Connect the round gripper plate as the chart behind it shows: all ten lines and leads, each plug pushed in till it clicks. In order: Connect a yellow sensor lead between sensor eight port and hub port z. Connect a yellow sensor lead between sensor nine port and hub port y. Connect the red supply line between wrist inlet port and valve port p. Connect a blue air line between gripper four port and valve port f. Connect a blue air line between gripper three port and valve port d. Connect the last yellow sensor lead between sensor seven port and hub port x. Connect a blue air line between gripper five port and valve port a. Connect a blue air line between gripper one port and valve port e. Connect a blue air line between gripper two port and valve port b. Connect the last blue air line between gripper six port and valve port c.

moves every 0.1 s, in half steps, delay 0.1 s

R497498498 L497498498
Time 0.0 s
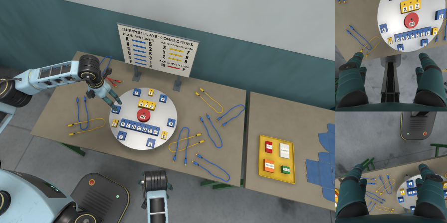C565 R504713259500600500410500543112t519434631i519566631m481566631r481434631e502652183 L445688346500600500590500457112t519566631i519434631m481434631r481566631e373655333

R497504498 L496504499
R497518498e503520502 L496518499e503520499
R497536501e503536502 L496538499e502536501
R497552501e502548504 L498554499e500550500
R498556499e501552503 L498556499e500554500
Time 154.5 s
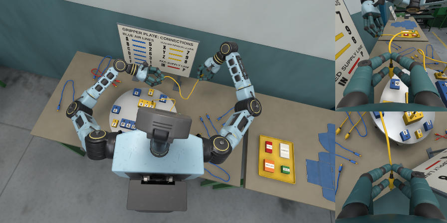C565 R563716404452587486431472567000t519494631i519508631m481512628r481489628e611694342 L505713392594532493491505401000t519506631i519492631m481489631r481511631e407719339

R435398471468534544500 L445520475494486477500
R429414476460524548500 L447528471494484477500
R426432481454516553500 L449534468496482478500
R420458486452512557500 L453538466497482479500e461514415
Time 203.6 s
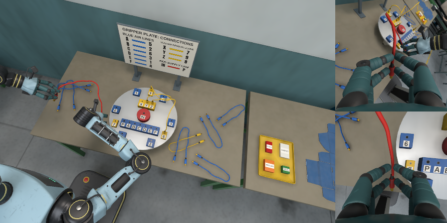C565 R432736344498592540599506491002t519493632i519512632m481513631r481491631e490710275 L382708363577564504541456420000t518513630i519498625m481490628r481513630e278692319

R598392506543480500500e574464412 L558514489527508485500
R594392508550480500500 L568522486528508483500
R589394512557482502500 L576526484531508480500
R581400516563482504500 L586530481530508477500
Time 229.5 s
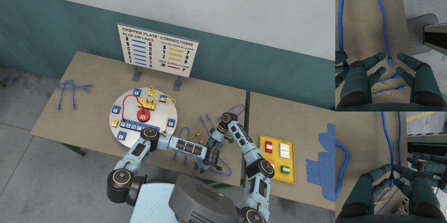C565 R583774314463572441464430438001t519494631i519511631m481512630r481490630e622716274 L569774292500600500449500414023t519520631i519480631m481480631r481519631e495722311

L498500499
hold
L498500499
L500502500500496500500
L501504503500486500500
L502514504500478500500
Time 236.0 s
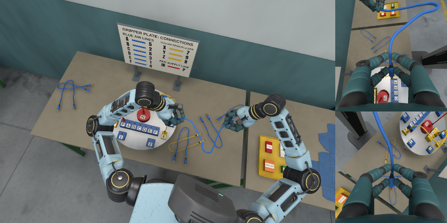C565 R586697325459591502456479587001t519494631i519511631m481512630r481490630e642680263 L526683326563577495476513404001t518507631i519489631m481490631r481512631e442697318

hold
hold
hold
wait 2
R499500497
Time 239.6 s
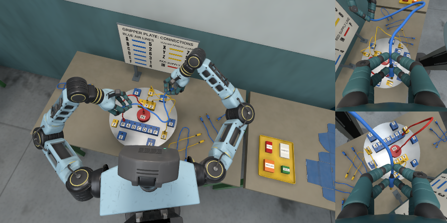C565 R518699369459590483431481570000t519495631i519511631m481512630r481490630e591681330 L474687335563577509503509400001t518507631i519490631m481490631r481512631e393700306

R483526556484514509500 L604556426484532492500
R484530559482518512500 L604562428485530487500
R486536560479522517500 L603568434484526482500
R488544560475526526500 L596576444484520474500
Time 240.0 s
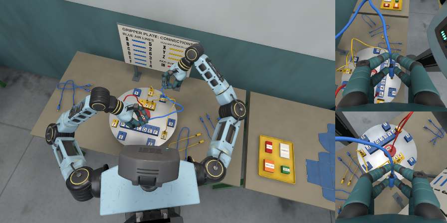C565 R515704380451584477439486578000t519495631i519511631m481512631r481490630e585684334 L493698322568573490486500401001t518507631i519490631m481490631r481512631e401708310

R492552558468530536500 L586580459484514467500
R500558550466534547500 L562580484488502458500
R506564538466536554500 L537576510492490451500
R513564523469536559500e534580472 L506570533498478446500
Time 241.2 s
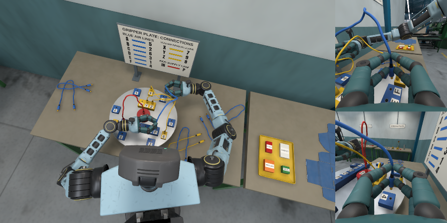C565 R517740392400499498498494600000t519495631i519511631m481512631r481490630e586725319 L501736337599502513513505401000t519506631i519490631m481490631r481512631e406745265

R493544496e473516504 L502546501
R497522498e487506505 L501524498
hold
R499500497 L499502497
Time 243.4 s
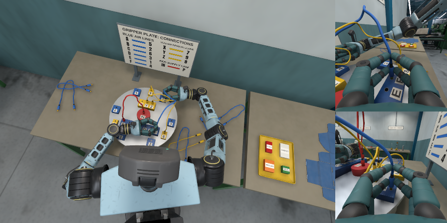C565 R515750392400498499499494600000t519495631i519512631m481512631r481490630e580728320 L502746337599501514514505401000t519506631i519490631m481490631r481512631e410747263

R498510499 L498510499
L498510499
R499506497
hold
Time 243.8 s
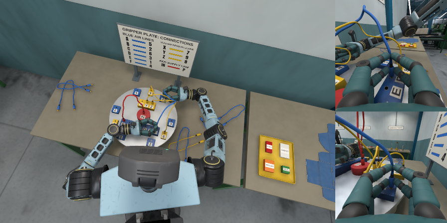C565 R516750392400498499499494600000t519495631i519512631m481512631r481490630e579728320 L502747337599501514514505401000t519506631i519490631m481490631r481512631e410747263

hold
hold
R498510499 L498508499
R498514499 L498512499
R497518498 L498516499
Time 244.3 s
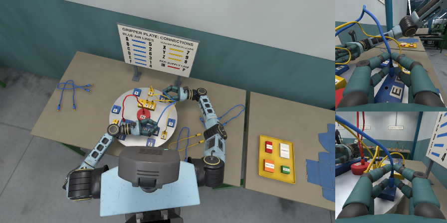C565 R516751392400498499499494600000t519495631i519512631m481512631r481490630e578728321 L502747337599500514514505401000t519506631i519490631m481490631r481512631e410747263

R497520498 L500518500
R498520499
hold
hold
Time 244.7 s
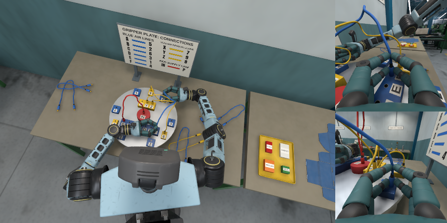C565 R516752392400497499499494600000t519495631i519512631m481512631r481490630e577728321 L502749337599500514514505401000t519506631i519490631m481490631r481512631e411748263

hold
R497510501t500522486r500530481 Lt500476486i500534478m500532480
R497508501t500515491i500473485m500475487r500523487 L500506500t500484490i500526485m500524486r500475486
R497506498t500500497i500490495m500491496r500507496 L500504500t500499497i500508495m500508496r500491496
R497504498t500489500i500503499m500503500r500495500 L500502500t500509500i500495500m500495500r500503500
Rt500488501i500505500m500505501r500493501 L500500500t500510500i500493500m500494500r500505500
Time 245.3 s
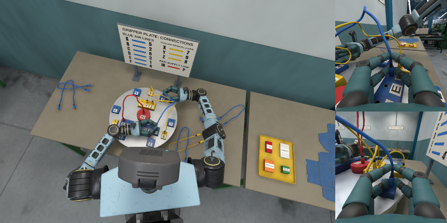C565 R516752392400497499499494600002t519493630i519511631m481513631r481489630e577728321 L502749337599500514514505401002t519508630i519490631m481489631r481513631e411748263

R499500497t500488501i500507500r500493501 L498498499t500510501i500492501m500493501r500505500
R509494497t500495501 L489494495t500505500i500495500m500496501
R524492497t500499500i500502500m500501500r500499500 L477494491t500501500i500498500
R543492498t500502500 L458494491r500499500
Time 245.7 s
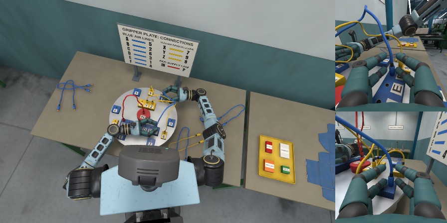C565 R516752392400498499499494600019t519481631i519517631m481517631r481482631e579728321 L501749337599501514514505401019t519518631i519483631m481483631r481518631e409747262

R560488497r500501500 L439488490m500501500
R580468499 L419468488i500501500
R593448498501500498500 L410446483499502502500
R582444493501506491500e575476469 L428432468494510505500
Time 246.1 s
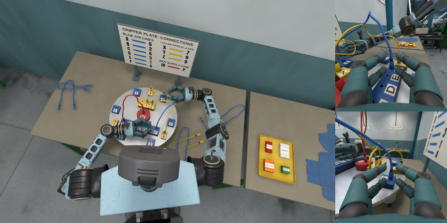C565 R528749392400498499499494600017t519483631i519517631m481517631r481483631e584725320 L489745336599501514514505401018t519517631i519483631m481483631r481517631e402743257

R559454484502516479500 L457426454488520511500
R534474472500526468500 L491430436479530520500
R518494466499532458500 L512436421475540526500
R509510462497538452500 L527442410471548531500
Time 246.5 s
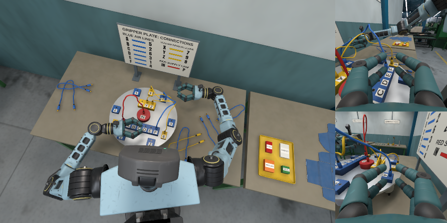C565 R538743390401512510509494599017t519483631i519517631m481517631r481483631e602721308 L483733327599511502502497400017t519517631i519484631m481484631r481517631e391734260

R501518462493542449500 L530446407471550536500
R499522463490542450500 L523448416475546541500
R498520467489542452500 L513446431479540541500
R499516473490538457500 L498444453485530540500
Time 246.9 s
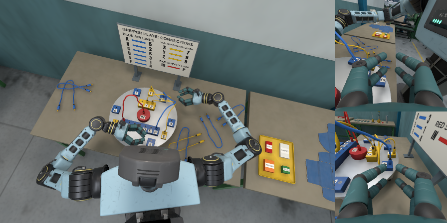C565 R538747385415542531531492595017t519483631i519517631m481517631r481483631e616710297 L487724312591530471477478405017t519517631i519484631m481484631r481517631e389729274

R500510478490534464500 L485442473490520537500
R500504483488530468500 L471440493494508534500
R500500486486530471500 L460436509495500533500
R501496488485530473500 L445428528496492534500
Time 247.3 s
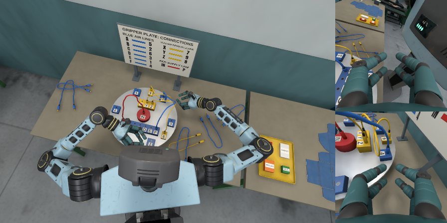C565 R539749381435562543547489587017t519483631i519517631m481517631r481483631e619702296 L484714307579547460474467409017t519517631i519484631m481484631r481517631e388721286

R501494491485532473500 L433422542498486535500
R501494496485530475500 L424422552499480533500
R501492498486528478500 L423426556499478530500
R503490499488522482500 L431436555499478523500
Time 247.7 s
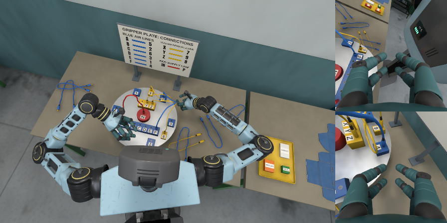C565 R540749380453575547561489579017t519483631i519517631m481517631r481483631e617702299 L472701315571562466490461408017t519517631i519484631m481484631r481517631e386709293

R503490499492516487500 L445450545499482519500
L466470528499488512500
R499496497498504496500 L485486512
hold
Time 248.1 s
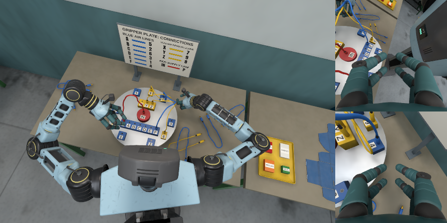C565 R540748380463580547567488573017t519483631i519517631m481517631r481483631e616703302 L463694323567569472503460408017t519517631i519484631m481484631r481517631e385704296

hold
R501500498
hold
B495496496
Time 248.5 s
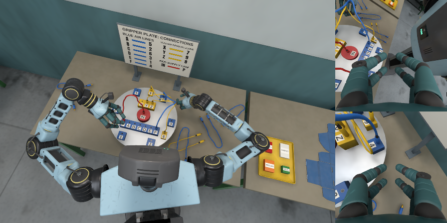C565 R540748380464581546567488573017t519483631i519517631m481517631r481483631e616703302 L463693323567569473504460408017t519517631i519484631m481484631r481517631e385704296

B487489489
B479481482
B471473475
B463467469
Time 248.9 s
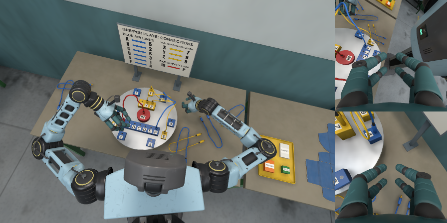C565 R555748370467581548571488570017t519483631i519517631m481517631r481483631e627703288 L475693317566569469499460408017t519517631i519484631m481484631r481517631e396703294

B458463464
B454460460
B452459459
B451459459
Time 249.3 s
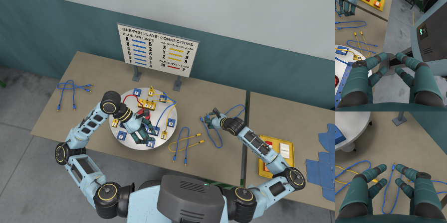C565 R589748345472581552578488561017t519483631i519517631m481517631r481483631e650703254 L503693301561569462488460409017t519517631i519484631m481484631r481517631e421704287

B453459460
B456462462
B461466467
B468472472
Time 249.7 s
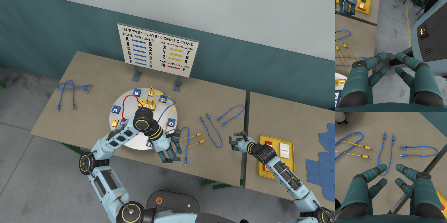C565 R618748315478581555585488551017t519483631i519517631m481517631r481483631e668703219 L528693282556569455478460411017t519517631i519484631m481484631r481517631e445704278

B476478479
B484485486
B492493494
hold
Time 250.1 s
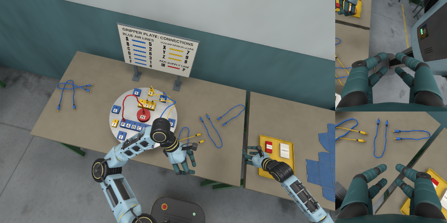C565 R629748303481581556587488547017t519483631i519517631m481517631r481483631e674703205 L537693274554569453474460412017t519517631i519484631m481484631r481517631e454704274

hold
hold
hold
hold
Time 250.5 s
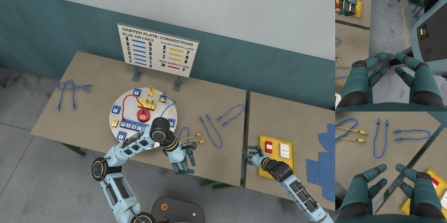C565 R628748304481581556587488548017t519483631i519517631m481517631r481483631e674703205 L537693275554569452474460412017t519517631i519484631m481484631r481517631e454704274

hold
hold
hold
R498494496t500497500i500503500m500503500r500497500 L504512505504492508500t500503500i500497500m500497500r500503500
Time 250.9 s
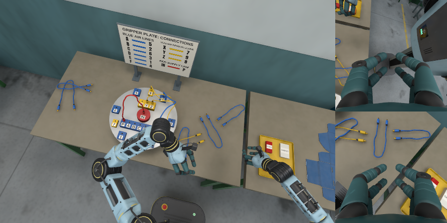C565 R628748304481581556587488548017t519483631i519517631m481517631r481483631e674703205 L537693275554569452474460412017t519517631i519484631m481484631r481517631e454704274

R497490493497502501500 L508526513509482516500
R496486492496502499500 L513544523510470524500t500502500
R494484491494502501500m500501500 L515558532513462531500
R492482490494502501500 L513568538514454533500
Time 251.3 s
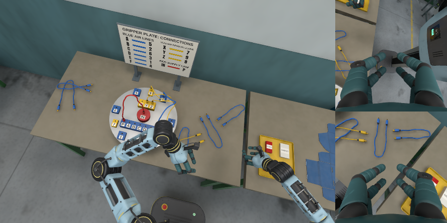C565 R628746302481582554588489547023t519481631i519520631m481520631r481480631e674703205 L539700279551578464492463408022t519520631i519481631m481481631r481519631e454702274

R492480490494504498500 L511576541512450535500
R492480490494504498500 L505580542511446534500
R492482490496504499500 L502584543509444533500
R494482491494502501500 L497588544509442533500
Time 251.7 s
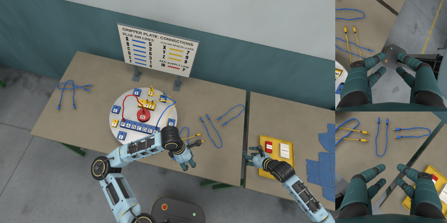C565 R627743301483584552589490545023t519481631i519520631m481520631r481480631e674702206 L540715287542589484528470409023t519520631i519481631m481481631r481520631e454702274

R494482491494502501500 L492590543507440532500
R494482491496502499500 L488592545506440531500
R492484490496504499500 L487594544504438529500
R492484490496504499500 L484596545501438530500
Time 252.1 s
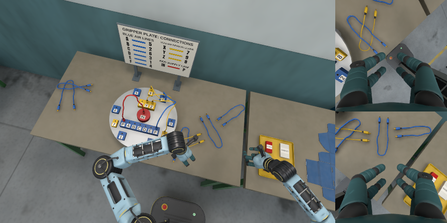C565 R626740300484585550589492544023t519481631i519520631m481520631r481480631e674701207 L539731295527596498563481425023t519520631i519481631m481481631r481520631e455705274

R492482490494504501500 L482600544499438530500
R492480490493504500500 L482602544497438529500
R492476487491504499500 L484606542495440528500
R488464482489506498500 L484614538494446523500
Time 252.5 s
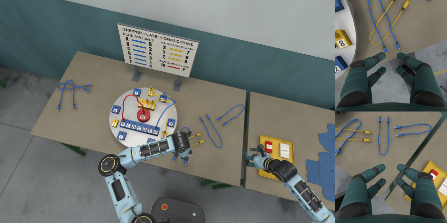C565 R625737298485587546590493542023t519481631i519520631m481520631r481480631e674701209 L536749304509600502589493454023t519520631i519481631m481481631r481520631e460710276

R482454476487510498500 L485620529495456518500
R480448472485512497500 L489610517497472512500
R480450472485512497500 L493592507e512524493
R483460479488508499500 L497566501
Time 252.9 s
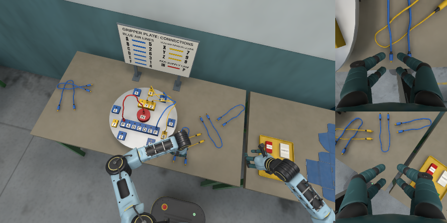C565 R622729294489591540593495537023t519481631i519520631m481520631r481480631e673700213 L534768308500600500596500473023t519520631i519481631m481481631r481520631e464716275

R488472485491506499500 L498544496
R494484491 L499524497
L499510497501498498500
hold
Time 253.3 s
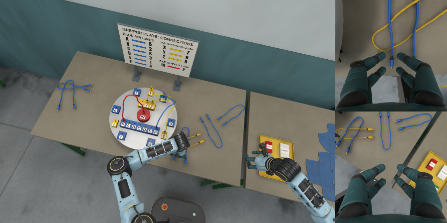C565 R621725292490592537594496534023t519481631i519520631m481520631r481480631e672699216 L534775308500600500596500473023t519520631i519481631m481481631r481520631e465717274

hold
hold
L497502491500502500500t500498500i500504499m500504499r500496499
L495508479t500495498i500509497m500509497r500491497
L494522474t500498499i500503499m500503499r500497499
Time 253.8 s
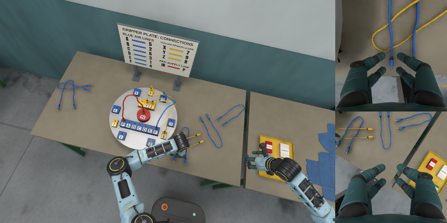C565 R621725292490593537594496534023t519481631i519520631m481520631r481480631e672699216 L533775307500600500596500473020t519519631i519482631m481482631r481518631e464717274

L494534477t500500501i500499501m500499501r500501501
L496542485
L496544492t500501501i500497501m500497501
L498534496
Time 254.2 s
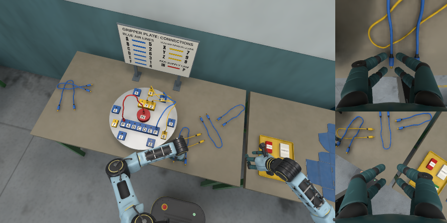C565 R621725292490592537594496534023t519481631i519520631m481520631r481480631e672699216 L532781304500600500596500473018t519518631i519483631m481483631r481517631e463720272

L499522497
L502510501
L502502504
L503498509
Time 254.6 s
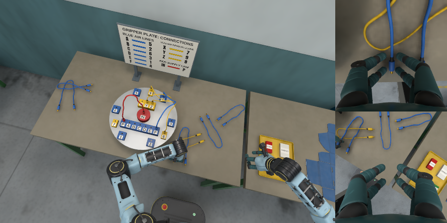C565 R621725292490592537594496534023t519481631i519520631m481520631r481480631e672699216 L533785304500600500596500473019t519518631i519482631m481482631r481517631e464721271

L503498514
L503498517
L504498515
hold
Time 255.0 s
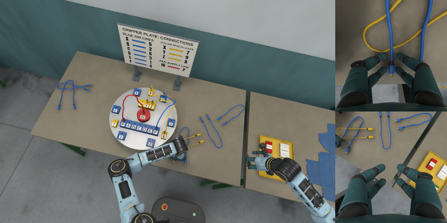C565 R621725292490592537594496534023t519481631i519520631m481520631r481480631e672699216 L533785307500600500596500473019t519518631i519482631m481482631r481517631e465721272

L501500503
hold
hold
hold
